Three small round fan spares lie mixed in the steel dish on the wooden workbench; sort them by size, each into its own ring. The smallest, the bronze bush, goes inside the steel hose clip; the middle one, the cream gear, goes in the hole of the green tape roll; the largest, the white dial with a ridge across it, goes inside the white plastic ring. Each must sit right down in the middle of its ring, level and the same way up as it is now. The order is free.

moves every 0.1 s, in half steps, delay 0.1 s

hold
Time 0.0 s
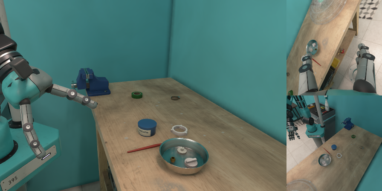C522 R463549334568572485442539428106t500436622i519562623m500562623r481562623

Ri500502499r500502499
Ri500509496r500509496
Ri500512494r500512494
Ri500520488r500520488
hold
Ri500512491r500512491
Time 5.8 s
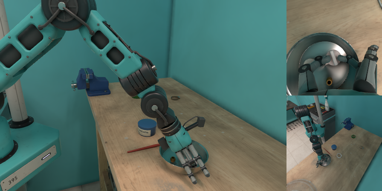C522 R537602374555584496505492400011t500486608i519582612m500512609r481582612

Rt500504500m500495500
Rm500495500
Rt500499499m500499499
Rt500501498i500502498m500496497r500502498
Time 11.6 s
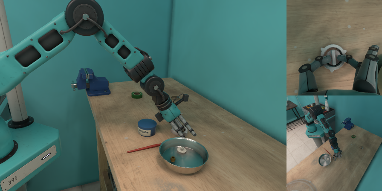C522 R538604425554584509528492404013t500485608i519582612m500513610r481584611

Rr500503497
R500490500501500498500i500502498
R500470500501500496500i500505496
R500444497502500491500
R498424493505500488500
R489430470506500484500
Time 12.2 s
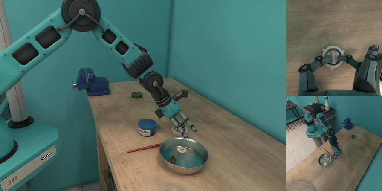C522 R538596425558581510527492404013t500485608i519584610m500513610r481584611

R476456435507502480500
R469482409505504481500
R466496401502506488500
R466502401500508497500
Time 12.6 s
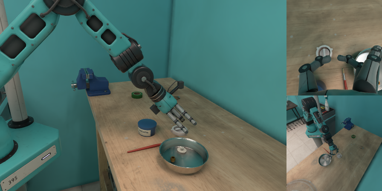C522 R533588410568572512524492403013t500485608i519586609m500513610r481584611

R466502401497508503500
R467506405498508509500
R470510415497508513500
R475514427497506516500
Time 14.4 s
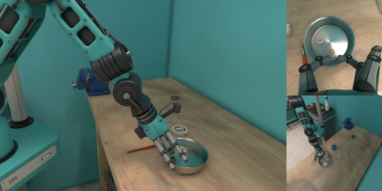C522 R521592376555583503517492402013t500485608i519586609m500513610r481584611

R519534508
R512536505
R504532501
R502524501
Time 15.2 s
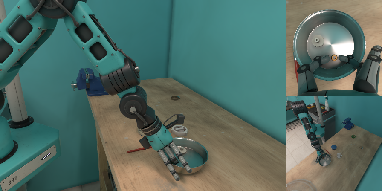C522 R524602378555583503517492402019t500483608i519586609m500516610r481584610

hold
R500502500499500502500
hold
R500502500500500500500t500504500m500497500r500502498
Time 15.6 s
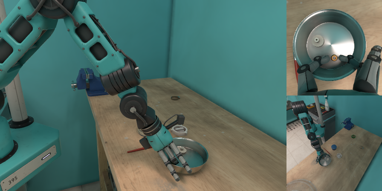C522 R524602378555584503517492402019t500482608i519586609m500516610r481584610

Rt500506500m500494500
Rt500506500m500494499
R500500500m500494499
Rt500499500m500499499
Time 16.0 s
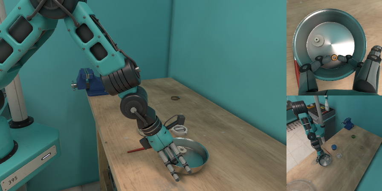C522 R524602378555584503517493402011t500487608i519586609m500512610r481583611

Rt500500499i500499500m500496498r500502499
Ri500497502r500499500
Rt500502498i500497503r500498501
Ri500498502r500496503
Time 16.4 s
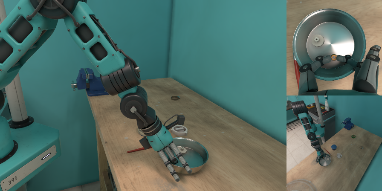C522 R524602378555584503517492402010t500486608i519582612m500511609r481583611

Rt500502499r500496503
hold
R500494500r500496503
R500474500499500494500
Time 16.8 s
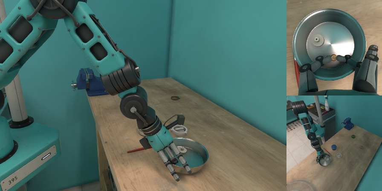C522 R524602378555584503517492402009t500487607i519581613m500511609r481579614

R501452506499500492500
R503434518500496487500
R505436541500494484500
R508460572502488486500
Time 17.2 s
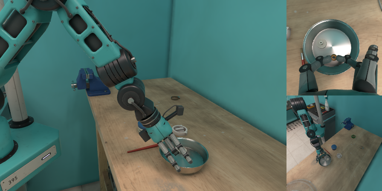C522 R525591380561579504518491402009t500487607i519581613m500510609r481577616

R512486598503484490500
R512498607502484491500
R514500608501484493500
R514500608502484494500
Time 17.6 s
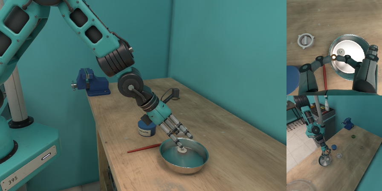C522 R527588401566574511527490404009t500487607i519581613m500510609r481577616

R512500607503482497500
R511500608503482497500
R512500607503484497500
R514500608501486498500
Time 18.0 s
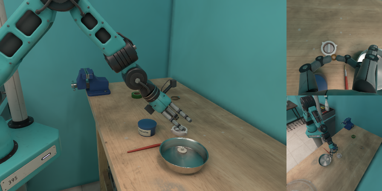C522 R530588424566572521539491408009t500487607i519581613m500510609r481577616

R514500608501486498500
R511502608501486498500
R512502607501488498500
R514502608501488498500
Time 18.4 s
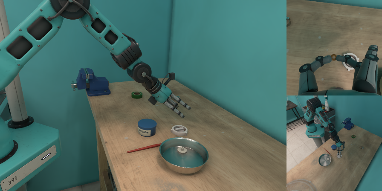C522 R533588447564572528548491413009t500487607i519581613m500510609r481577616

R512504607501488498500
R512504607500488500500
R512506607500490500500
R512510607499492502500
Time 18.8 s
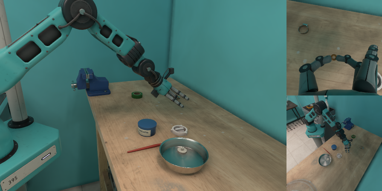C522 R536588470562571533555491417009t500487607i519581613m500510609r481577616

R512512607499492502500
R512516598500492503500
R511518587500494503500
R509518573
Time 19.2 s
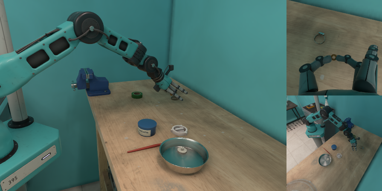C522 R539591492558573536560492420009t500487607i519581613m500510609r481577616

R507516558499498502500
R504514539
R502512525
R503508515502498501500
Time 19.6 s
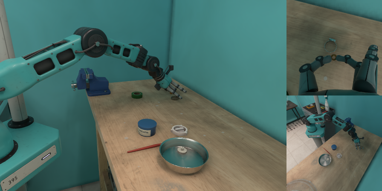C522 R540594503557574536561492421009t500487607i519581613m500510609r481577616

R502504507
R502500501500500500500
R499500502
hold
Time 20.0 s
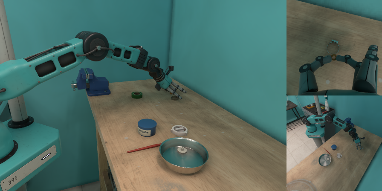C522 R540595505556574537562492422009t500487607i519581613m500510609r481577616

hold
hold
R514506512
R527512520
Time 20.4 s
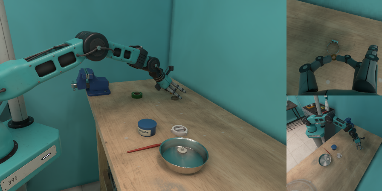C522 R541596505556574537561492422009t500487607i519581613m500510609r481577616

R529524522
R523530516
R512534510
R505526504
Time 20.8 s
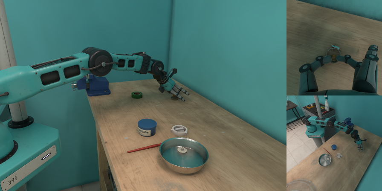C522 R546602509556574537562492422009t500487607i519581613m500510609r481577616

R502514501
R500508500
hold
hold
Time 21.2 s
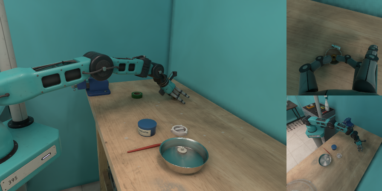C522 R546604509556574537562492422009t500487607i519581613m500510609r481577616

hold
Rm500498500
Rt500501500m500499500
Rt500499500m500501500
hold
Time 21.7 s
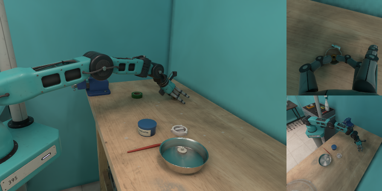C522 R546604509556574537562492422009t500487607i519581613m500510609r481577616

Rt500498500m500502500
Rt500497500i500502498m500504500r500504497
Rt500498500i500503497r500507495
Ri500504497r500508494
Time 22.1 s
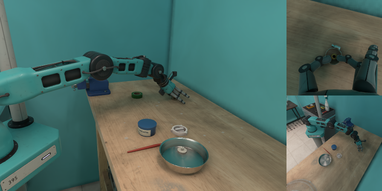C522 R546604509556574537561492422013t500485608i519581613m500513609r481578615

Ri500506495r500506495
Ri500505496
Rr500502498
hold
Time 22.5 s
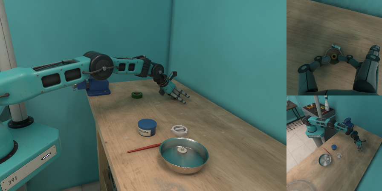C522 R546604509556574537562492422016t500484607i519585610m500515609r481585610

Ri500501499r500501499
R500498500
R500480500
R500456500501500498500
R499432494501498496500
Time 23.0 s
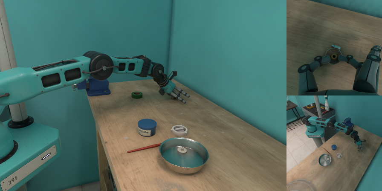C522 R546601509557574537561492422016t500484607i519585609m500515609r481586609

R498424483498494493500
R495444456488486493500
R491474430478480495500
R489490413473476495500
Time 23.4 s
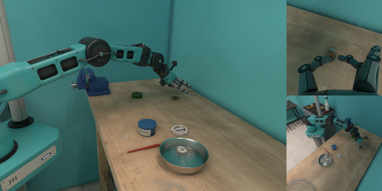C522 R545588503557573537566485427016t500484607i519585610m500515609r481586609

R489496407473474498500
R491500401474472499500
R489502397477470502500
R488500396481472505500
